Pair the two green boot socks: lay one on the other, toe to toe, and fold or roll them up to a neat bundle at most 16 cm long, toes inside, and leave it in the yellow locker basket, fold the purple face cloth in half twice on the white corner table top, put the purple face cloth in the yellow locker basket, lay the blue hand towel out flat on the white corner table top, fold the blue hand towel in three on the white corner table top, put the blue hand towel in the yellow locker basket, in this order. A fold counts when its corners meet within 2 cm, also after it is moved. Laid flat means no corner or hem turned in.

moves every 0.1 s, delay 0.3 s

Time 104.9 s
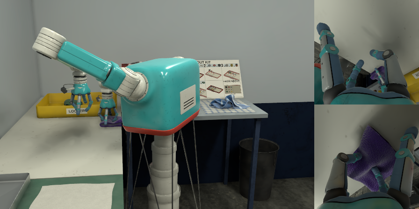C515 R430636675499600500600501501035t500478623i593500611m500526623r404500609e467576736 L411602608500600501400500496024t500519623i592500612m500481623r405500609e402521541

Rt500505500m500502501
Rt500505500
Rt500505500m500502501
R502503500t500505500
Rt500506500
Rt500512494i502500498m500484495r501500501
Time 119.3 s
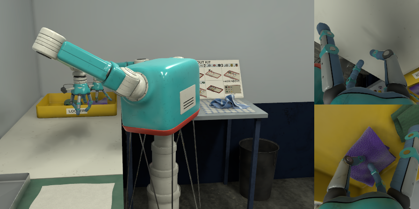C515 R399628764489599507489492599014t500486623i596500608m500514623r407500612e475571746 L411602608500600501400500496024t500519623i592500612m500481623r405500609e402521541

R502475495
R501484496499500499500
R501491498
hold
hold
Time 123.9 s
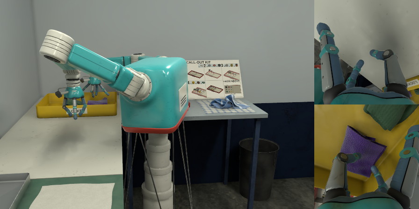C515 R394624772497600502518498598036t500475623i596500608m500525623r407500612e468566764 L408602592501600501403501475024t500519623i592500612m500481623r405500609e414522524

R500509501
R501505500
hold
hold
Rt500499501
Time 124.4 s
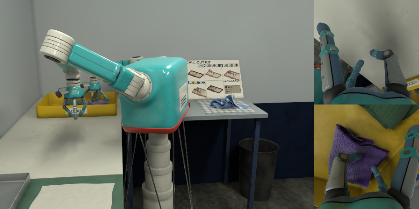C515 R393632774497600502518498598036t500476623i596500608m500525623r407500612e467570763 L408602592501600501403501475024t500519623i592500612m500481623r405500609e414522524

R501500500
R501501500
hold
R501501500
R501501500
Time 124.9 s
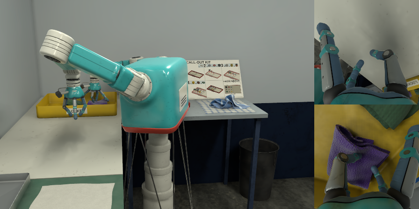C515 R393633774497600502518498598036t500476623i596500608m500525623r407500612e467571763 L408602592501600501403501475024t500519623i592500612m500481623r405500609e414522524

R500502499
hold
hold
hold
R501502500t500500501
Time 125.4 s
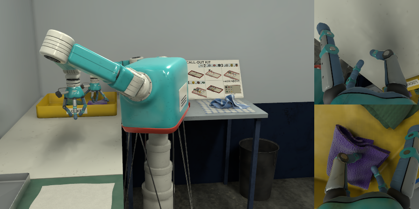C515 R393633774496600502518498598035t500476623i596500608m500525623r407500612e467571763 L408602592501600501403501475024t500519623i592500612m500481623r405500609e414522524

Rt500505499i499500501m500493498r497500497
Rt500514494i496500504m500480491r499500499
R501502501t500522488i495500504m500469482r502500501
R501502501t500518490i495500504m500475485r504500503
Rt500507497i495500504m500491496r505500503
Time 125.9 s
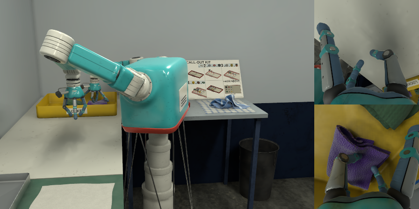C515 R393634774496600502518499598033t500477623i596500608m500524623r407500612e467571763 L408602592501600501403501475024t500519623i592500612m500481623r405500609e414522524

R501500500t500501501i495500504m500498501r503500502
R500501500t500499502i495500504m500502503r502500501
Rt500499502i494500504m500503503
R501501500t500499502i496500502m500503503r498500498
R501502500t500499503i499500500r495500497
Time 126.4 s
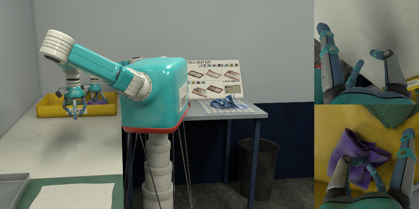C515 R394634774497600502518498598005t500489618i590500614m500508616r415500618e466571763 L408602592501600501403501476024t500519623i592500612m500481623r405500609e414522524

Rt500498502i500500499m500503502r493500495
Rt500497502i502500499m500503502r495500496
Rt500496502i502500499m500503502
Rt500494503i506500496m500505503r491500493
Rt500491503i509500493m500507502r492500494
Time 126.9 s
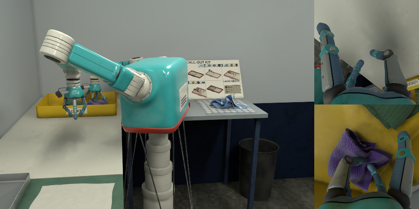C515 R393635774497600502518498598008t500490620i584500617m500511620r415500618e466571763 L408602592501600501403501475024t500519623i592500612m500481623r405500609e414522524

Rt500491503i510500493m500507502r492500494
Rt500490503m500508502
Rt500492504m500505502r494500495
Rt500498502m500498500
Rt500505498i498500501m500487494r499500499
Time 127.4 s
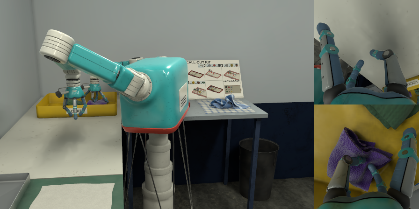C515 R394635774497600503518498598014t500488620i593500611m500515621r410500614e466571763 L408602592501600501403501476024t500519623i592500612m500481623r405500609e414522524

Rt500512494i496500503m500478487r503500503
Rt500512494i494500505m500478487r506500505
Rt500517488i496500503m500475480
R501502501t500518488i497500502m500474479r506500505
Rt500517488i497500502m500475480r505500504
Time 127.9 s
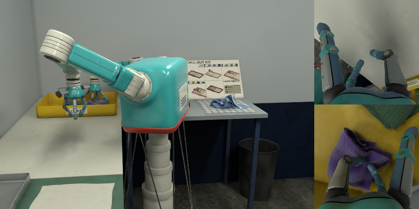C515 R393635774497600502518498598005t500490619i592500612m500509619r406500610e466572763 L408602592501600501403501476024t500519623i592500612m500481623r405500609e414522524

Rt500516490i496500502m500477482
Rt500515490i496500503m500478483r503500502
R501502501t500514492i496500503m500479485
Rt500519486i496500502m500472477
Rt500520484i500500499m500471474
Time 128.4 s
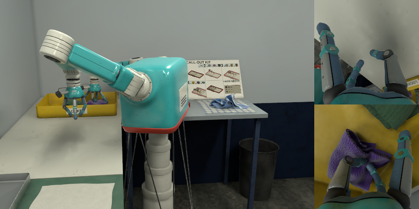C515 R393635774497600502518498598002t500492619i586500617m500508618r413500616e466572763 L408602592501600501403501476024t500519623i592500612m500481623r405500609e414522524

Rt500521484i502500499m500470473
Ri498500501
Ri496500502
R501503501i498500501
Ri499500501
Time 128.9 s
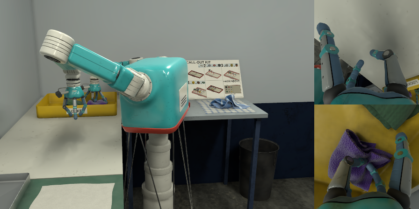C515 R393635774497600502518498598002t500492619i582500619m500508619r416500618e466572763 L408602592501600501403501476024t500519623i592500612m500481623r405500609e414522524

Ri498500501
Ri499500500
Ri501500499
Ri500500499
Ri498500501
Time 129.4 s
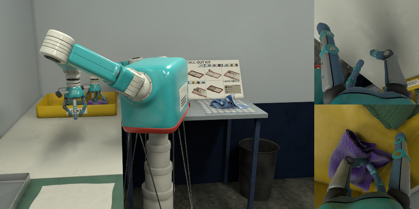C515 R393635774496600502518498598002t500493619i580500620m500508619r416500618e466572763 L408602592501600501403501476024t500519623i592500612m500481623r405500609e414522524

R501500500
R501496500i497500502
R502492500
R502486498i499500500
R502481496r499500499
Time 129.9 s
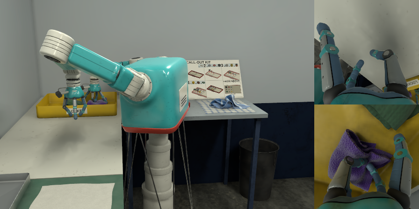C515 R393635774497600502518498598002t500493619i578500621m500508619r416500618e466572763 L408602592501600501403501476024t500519623i592500612m500481623r405500609e414522524

R501480495
R501483495i499500500
R501487496
R501492498
hold
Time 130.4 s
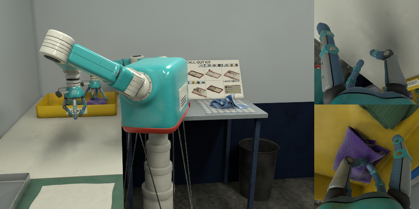C515 R394628773497600503518498598002t500493619i576500622m500508619r418500619e468568764 L408602592501600501403501476024t500519623i592500612m500481623r405500609e414522524

hold
R501498499
R501494498
R501490496
R501483492
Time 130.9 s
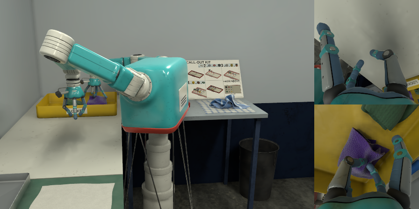C515 R394625772497600502518498598002t500493619i575500622m500508619r419500620e468567764 L408602592501600501403501476024t500519623i592500612m500481623r405500609e414522524

R501476489
R501472487
R502473486500500499500
R502473486
R502473486
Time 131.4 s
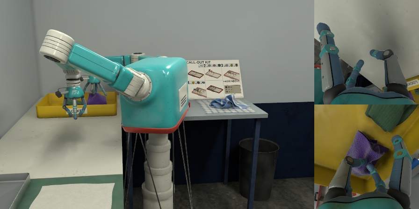C515 R394618769496600503518498598002t500493619i575500622m500508619r419500620e469564764 L408602592501600501403501476024t500519623i592500612m500481623r405500609e414522524

R503474487
R502476488
R502479489
R501481490
R502486493
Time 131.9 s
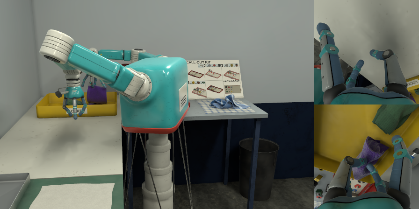C515 R395604761497600503519498598002t500493619i575500622m500508619r419500620e469558764 L408602592501600501403501476024t500519623i592500612m500481623r405500609e414522524

R501491495
R501495498
hold
hold
hold
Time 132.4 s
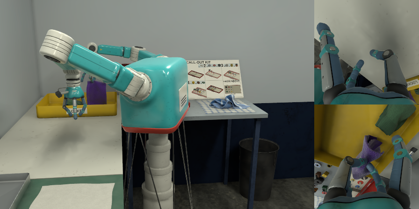C515 R395596757497600503519498598002t500493619i575500622m500508619r419500620e468554763 L408602592501600501403501476024t500519623i592500612m500481623r405500609e414522524

hold
hold
hold
hold
hold
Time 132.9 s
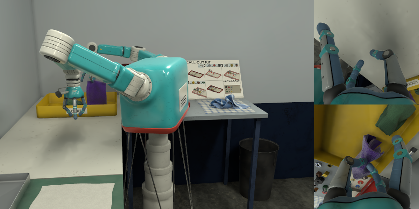C515 R395596757497600502519498598002t500493619i575500622m500508619r419500620e468554763 L408602592501600501403501476024t500519623i592500612m500481623r405500609e414522524

hold
R501498499
R502499495
R503499491
R504501485
R505503478
R506506475
R506510475
R505513477
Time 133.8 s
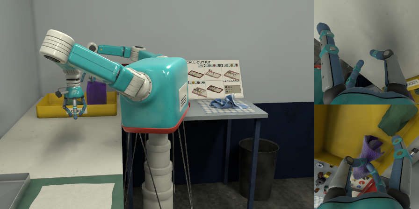C515 R396597753497600503519498598002t500493619i575500622m500508619r419500620e468554764 L408602592501600501403501476024t500519623i592500612m500481623r405500609e414522524

R505515478499500500500
R505516479
R504515481
R504514482
R504513484
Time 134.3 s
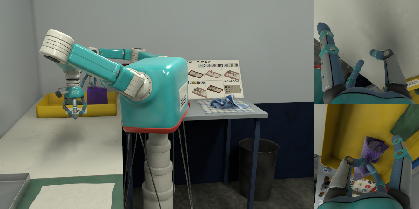C515 R399603740497600502519498598002t500493619i575500622m500508619r419500620e468557764 L408602592501600501403501476024t500519623i592500612m500481623r405500609e414522524

R504513484
R503512486
R502509490
R502505493
hold
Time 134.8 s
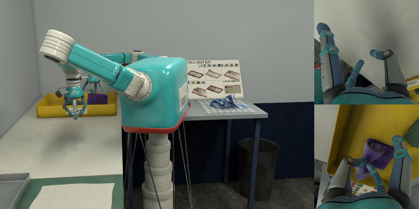C515 R400612731497600502518499598002t500493619i575500622m500508619r419500620e466561763 L408602592501600501403501476024t500519623i592500612m500481623r405500609e414522524

hold
hold
hold
hold
R500495503
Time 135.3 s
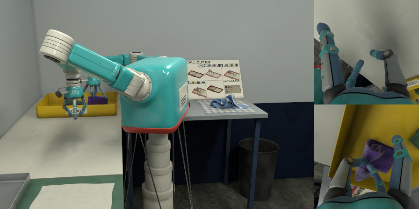C515 R401615728497600502518499598002t500493619i575500622m500508619r419500620e465563763 L408602592501600501403501476024t500519623i592500612m500481623r405500609e414522524

R499491507
R498485513
R498481518501500501500
R497478522
R497477523
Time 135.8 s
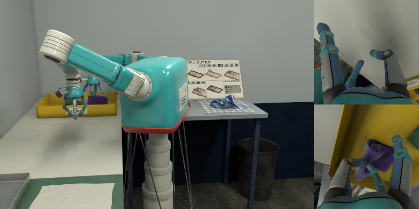C515 R401613729497600502519499598002t500493619i575500622m500508619r419500620e466562763 L408602592501600501403501476024t500519623i592500612m500481623r405500609e414522524

R497476523
R498475523
R498475522
R498475521
R497476521
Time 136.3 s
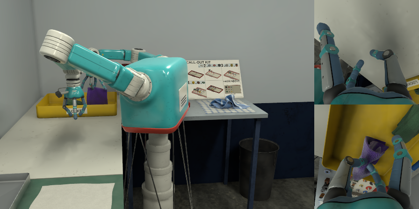C515 R399603741497600503519498598002t500493619i575500622m500508619r419500620e468557764 L408602592501600501403501476024t500519623i592500612m500481623r405500609e414522524

R497476522
R497477524
R497479525
R497482527
R497485528501500500500
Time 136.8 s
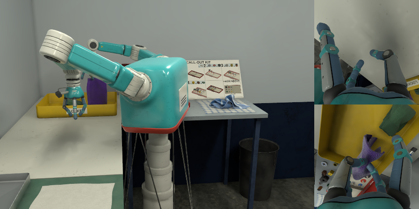C515 R397589754497600502519498598002t500493619i575500622m500508619r419500620e468551763 L408602592501600501403501476024t500519623i592500612m500481623r405500609e414522524

R497490529
R497495530
R497498529
R498498527
R498499523
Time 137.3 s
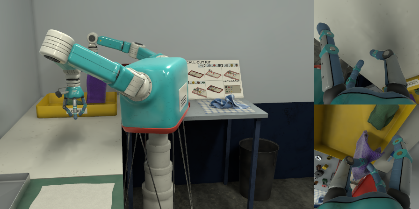C515 R395582767497600503519498598002t500493619i575500622m500508619r419500620e466549761 L408602592501600501403501476024t500519623i592500612m500481623r405500609e414522524

R499500519
R499499513
R499499509
hold
hold
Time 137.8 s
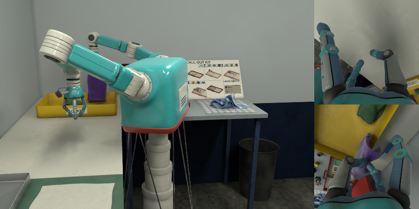C515 R394582781497600502519498598002t500493619i575500622m500508619r419500620e462548759 L408602592501600501403501476024t500519623i592500612m500481623r405500609e414522524

hold
hold
R501498500
hold
Rm500469472
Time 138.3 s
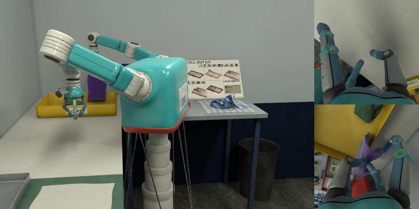C515 R393582783497600503519498598002t500493619i575500622m500508619r419500620e461548757 L408602592501600501403501476024t500519623i592500612m500481623r405500609e414522524

hold
hold
Rt500521483
hold
hold
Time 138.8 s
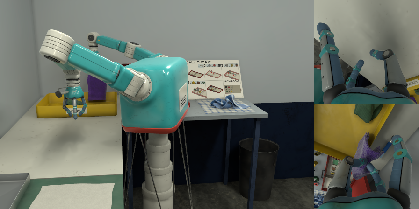C515 R393582783497600503519498598002t500493619i575500622m500508619r418500620e461548757 L408602592501600501403501476024t500519623i592500612m500481623r405500609e414522524

hold
hold
hold
hold
hold
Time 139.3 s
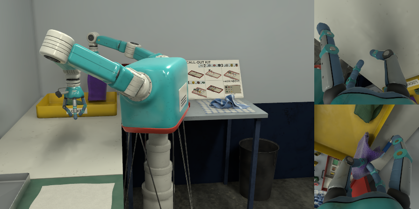C515 R393582783497600503519498598002t500493619i575500622m500508619r418500620e461548757 L408602592501600501403501476024t500519623i592500612m500481623r405500609e414522524

hold
hold
R502501498
R502503497
R502507494
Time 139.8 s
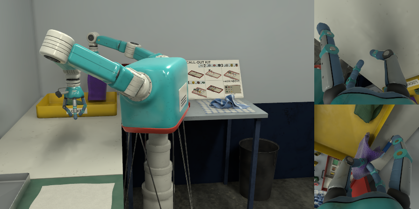C515 R393582783497600503519498598002t500493619i575500622m500508619r418500619e461548757 L408602592501600501403501476024t500519623i592500612m500481623r405500609e414522524

R502510491499500501500
R503511488
R504511485
R504512482
R503513480
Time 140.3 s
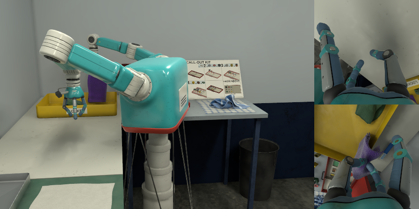C515 R394585781496600502519498598002t500492619i575500622m500508619r418500619e463550760 L407602592501600501403501476024t500519623i592500612m500481623r405500609e414522524

R503513479
R504515478
R504516477
R503517477
R503517477
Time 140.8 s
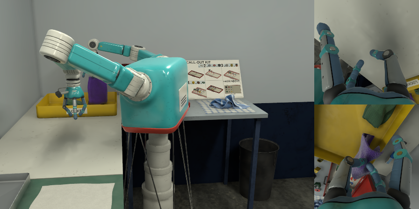C515 R395593771496600502519498598002t500492619i575500622m500508619r418500619e468554763 L408602592501600501403501476024t500519623i592500612m500481623r405500609e414522524

R504517477
R504516478e501505502
R503515480e500502501
R503514481e499503500
R503514482e499507500
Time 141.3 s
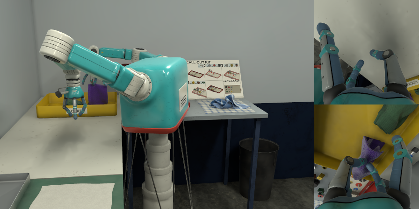C515 R396603759496600503518498598002t500492619i575500622m500508619r417500619e470558765 L408602592501600501403501476024t500519623i592500612m500481623r405500609e414522524

R503513483
R503512484
R502509488
R501505492
R501502496
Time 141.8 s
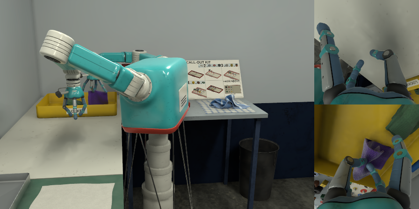C515 R398612748496600503518498598002t500492619i575500622m500508619r417500619e470561765 L408602592501600501403501476024t500519623i592500612m500481623r405500609e414522524

hold
hold
hold
R501494501
R501489502500500499500
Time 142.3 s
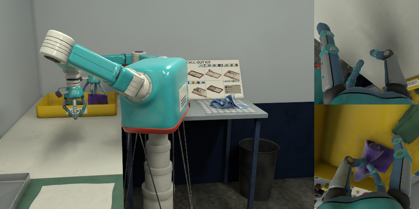C515 R398615745496600503518498598002t500492619i575500622m500508619r417500619e470562765 L408602592501600501403501475024t500519623i592500612m500481623r405500609e414522524

R500481505
R499475506
R500471507
R500470506
R500470505500500499500
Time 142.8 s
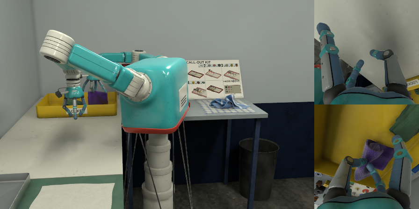C515 R398610747497600503518498598002t500492619i575500622m500508619r417500619e469560765 L408602592501600501403501475024t500519623i592500612m500481623r405500609e414522524

R500469504
R500471501500500500500
R501473500
R501477498
R501480496
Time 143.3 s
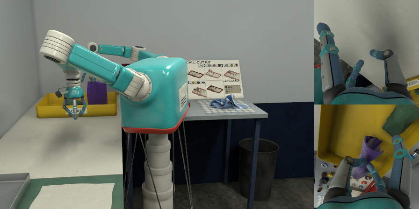C515 R397594749498600502518498598002t500492619i575500622m500508619r417500619e469554764 L407602592501600501403501476024t500519623i592500612m500481623r405500609e414522524

R501484495
R502487495
R502490495
R501493496
hold
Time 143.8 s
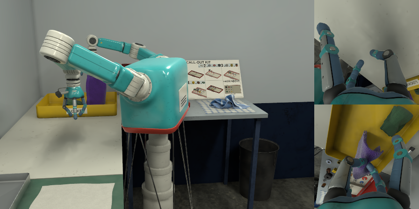C515 R398584748497600502518498598002t500492619i575500622m500508619r417500619e467550762 L408602592501600501403501476024t500519623i592500612m500481623r405500609e414522524

hold
hold
hold
hold
hold
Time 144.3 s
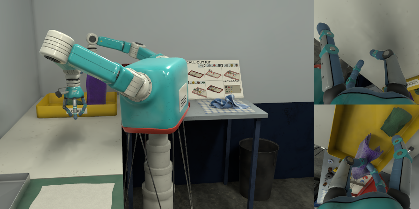C515 R398582747497600502518498598002t500492619i575500622m500508619r417500619e467548762 L408602592501600501403501476024t500519623i592500612m500481623r405500609e414522524

hold
hold
hold
hold
hold
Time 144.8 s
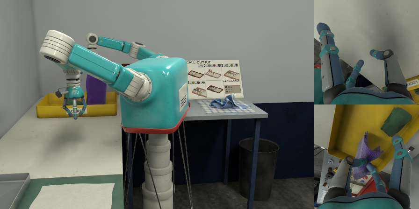C515 R398582747497600502518498598002t500492619i575500622m500508619r417500619e467548762 L408602592501600501403501476024t500519623i592500612m500481623r405500609e414522524

hold
hold
hold
hold
hold
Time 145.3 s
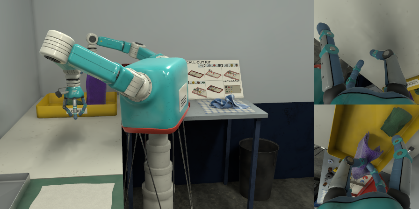C515 R398582747497600502518498598002t500492619i575500622m500508619r417500619e467548762 L408602592501600501403501475024t500519623i592500612m500481623r405500609e414522524

hold
hold
hold
hold
hold
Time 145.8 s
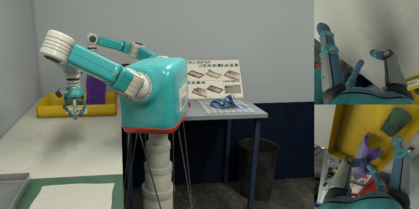C515 R398582747497600502518498598002t500492619i575500622m500508619r417500619e467548762 L408602592501600501403501476024t500519623i592500612m500481623r405500609e414522524

hold
hold
hold
hold
hold
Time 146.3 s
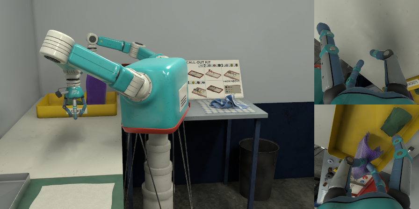C515 R398582747497600502518498598002t500492619i575500622m500508619r417500619e467548762 L408602592501600501403501476024t500519623i592500612m500481623r405500609e414522524

hold
hold
hold
hold
hold
hold
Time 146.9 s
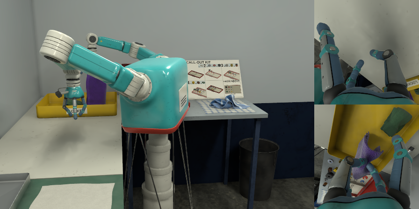C515 R398582747497600502518498598002t500492619i575500622m500508619r417500619e467548762 L408602592501600501403501476024t500519623i592500612m500481623r405500609e414522524

R501501501
R500503502
R500507506
R500510509
R500512512
R499512515
